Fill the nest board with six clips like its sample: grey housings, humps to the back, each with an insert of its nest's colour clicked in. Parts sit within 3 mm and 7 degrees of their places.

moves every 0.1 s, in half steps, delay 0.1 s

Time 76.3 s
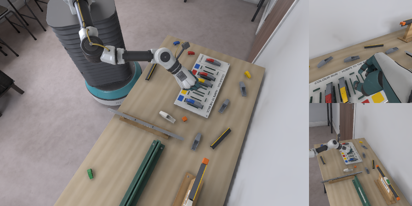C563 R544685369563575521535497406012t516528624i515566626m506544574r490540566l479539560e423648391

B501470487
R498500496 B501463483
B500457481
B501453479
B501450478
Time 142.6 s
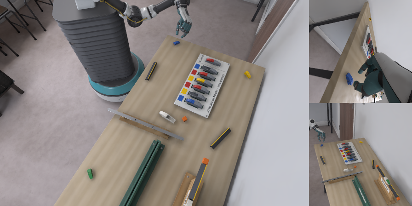C563 R527694462457577452574500433011t515528624i515566625m506543574r490540566l478540559e457685494

hold
hold
hold
R500498500
hold
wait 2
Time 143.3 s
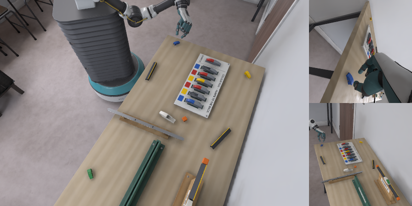C563 R528694462457577452575500433011t515528624i515566625m506543574r490540566l478540559e457685493

R490512491500502500500t500495501i500505500
R481526479
R475536473500504500500
R477530477i500501500
R481522483
R488514491
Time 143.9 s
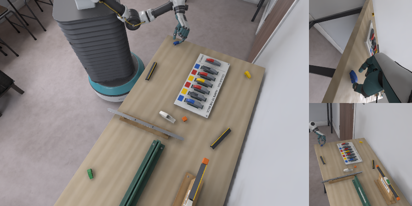C563 R524700457456577453573500432019t515524625i515570625m506543574r490540566l478540559e453688490

R492506496
R496502498
hold
R498498500
hold
